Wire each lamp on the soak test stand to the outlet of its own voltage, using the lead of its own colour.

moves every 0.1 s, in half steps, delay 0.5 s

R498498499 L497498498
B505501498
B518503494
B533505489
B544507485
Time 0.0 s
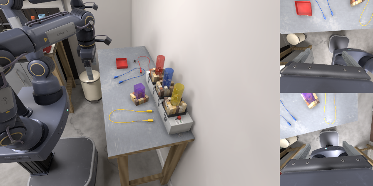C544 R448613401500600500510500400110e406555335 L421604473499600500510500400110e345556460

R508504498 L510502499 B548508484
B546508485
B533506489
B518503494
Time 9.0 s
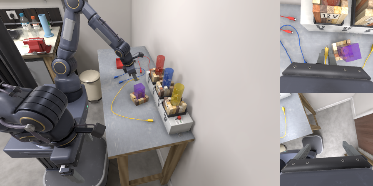C544 R464618300514599501503500400110e378558308 L500666451533594507521500402012e425559467

hold
L500498500
hold
hold
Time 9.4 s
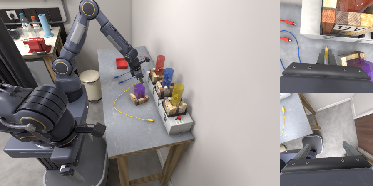C544 R464618300514599501503500400110e378558308 L510678460533594508524500403012e438566469

hold
hold
hold
hold
L503498499
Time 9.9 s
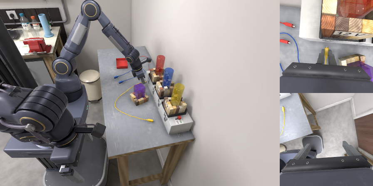C544 R464618300514599501503500400110e378558308 L512678460533594508524500403012e439567469

L507498500
L509498501
L508498503
L505498503
L506498502
L508498503
L511500502
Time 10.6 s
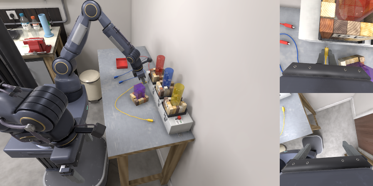C544 R464618300514599501503500400110e378558308 L513678460533594508524500403012e440567469

L512498503
L512498503
L517498504
L517498504
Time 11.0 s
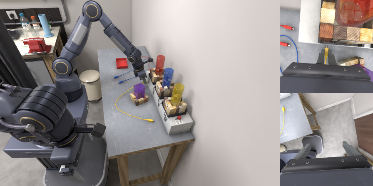C544 R464618300514599501503500400110e378558308 L515678461533594509524500403012e440568469

L512498503
hold
hold
L503498499
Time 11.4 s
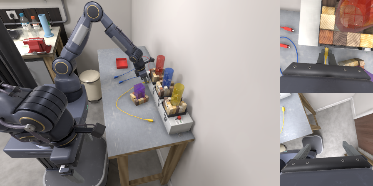C544 R464618300514599501503500400110e378558308 L516678461532594508524500403012e442569469

L494498498
L492498497
hold
hold
L497498501500500500500
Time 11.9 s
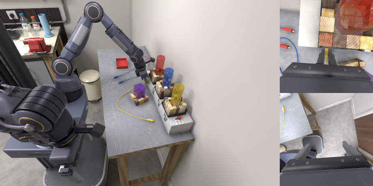C544 R463618300514599501503500400110e378558308 L517678461532594508524501403012e442570470

hold
hold
hold
L497498501
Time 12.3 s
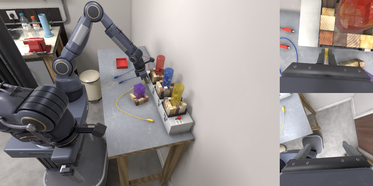C544 R464618300514599501503500400110e378558308 L517678461534594509524500403012e442569469

hold
hold
hold
L497498501500500500516
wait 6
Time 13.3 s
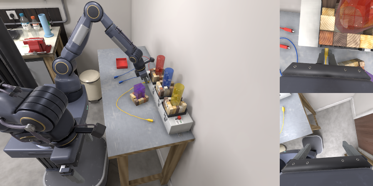C544 R464618300514599501503500400110e378558308 L517678461534594509524500403012e442569469

L497486498
L493466493
L492444476500504500500
L494428455500510500500
L499426435500514500500
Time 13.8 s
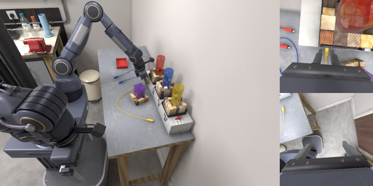C544 R464618300514599501503500400110e378558308 L517678461533594509524500403028e442569469

L503434426500516500500
L505448415500518500500
L506462411500516500500
L506474403500516500500
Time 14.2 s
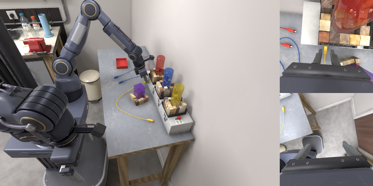C544 R464618300514599501503500400110e378558308 L516672459534594508523500403028e438566469

L506486403500516500500
L505496401499516502500
L506502399497516501500
L506512403498516499500
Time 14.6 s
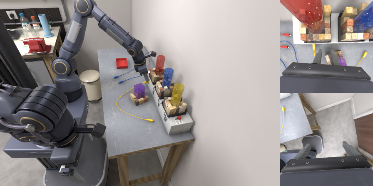C544 R464618300514599501503500400110e378558308 L517658443535594504511500401028e433562465

L504524402500516500500e543522456
L505538408500516500500e547528457
L505552415500516500500
L504558428498514499500
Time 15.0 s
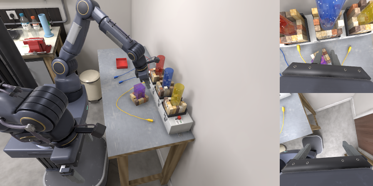C544 R464618300514599501503500400110e378558308 L518654421534594500499501400028e439563458

L502558442498514499500
L501552462498512499500
L500544481
L500528493500502500500
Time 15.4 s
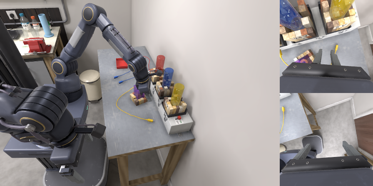C544 R464618300514599501503500400110e378558308 L519658402534594496489500401028e448568449

L498510499
hold
hold
hold
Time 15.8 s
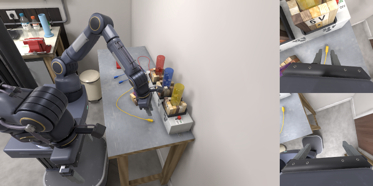C544 R464618299514599501503500400110e378558308 L520672387533594492477500403028e456574440

hold
hold
L498498503
hold
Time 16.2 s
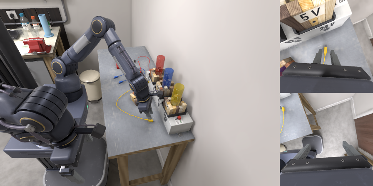C544 R464618299514599501503500400110e378558308 L521676386533594492476500403028e457576438

hold
L499500502
L499514502499502497500
L501530503
L501538503500504500500
L501536503
L499528502
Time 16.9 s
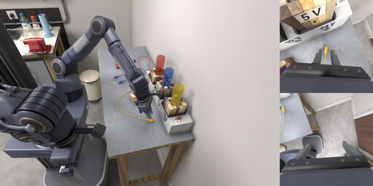C544 R464618299514599501503500400110e378558308 L521676386533594492476500403028e457576438

L497520501
L497514501
L499506502
hold
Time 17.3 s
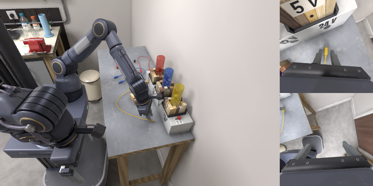C544 R464618299514599501503500400110e378558308 L521683386533594491474500403028e459578437

hold
L499498502498500499472
hold
hold
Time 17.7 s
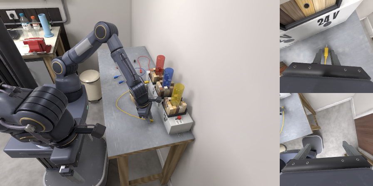C544 R464618299514599501503500400110e378558308 L521687386533594491474500403028e461581435

hold
hold
hold
L497496501
L497476501
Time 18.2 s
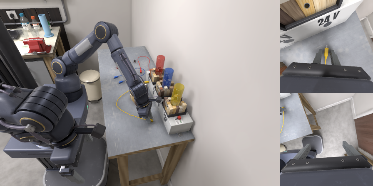C544 R464618299514599501503500400110e378558308 L521687386533594491474500403028e461581435

L501450503502494501500
L513424513502474501500
L523412520500456500500e475474498
L518418512500448500500e478478486
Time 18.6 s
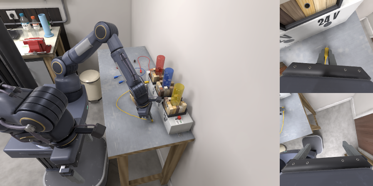C544 R464618299514599501503500400110e378558308 L521687386533594491474500403012e461581435

R498498503 L510434499500450500500
L518456495500460500500
L529478493500472500500
L527494499
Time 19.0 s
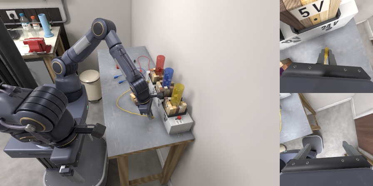C544 R464618299514599501503500400110e378558308 L523677387534594494483500402012e458577436

L517496504
L507498504498500499500
hold
hold
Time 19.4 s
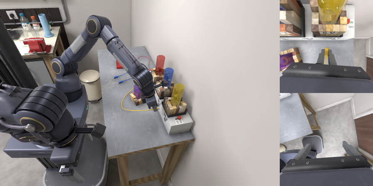C544 R464618300514599501503500400110e378558308 L526664388534594505515500401012e454574432

hold
L502498504501500498500
L508498505
L511498505
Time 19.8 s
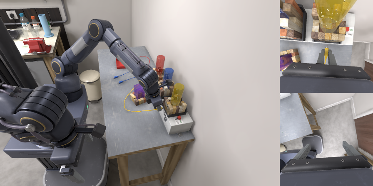C544 R464618300514599501503500400110e377558308 L531662387533594508524500403012e456576430

L511498505
L507498504
L507498504
L507498504
L509498504500500500500
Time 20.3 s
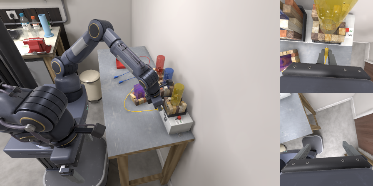C544 R464618300514599501503500400110e377558308 L532662388534594508524500403012e457576429

L512498503
L514498504
L517498507
L519500508
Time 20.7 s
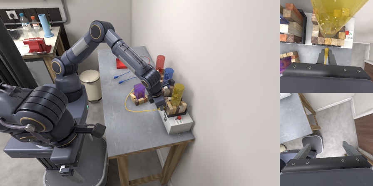C544 R464618300514599501503500400110e377558308 L534662388534594508524500403012e458578429

L517500507
hold
hold
L503500502
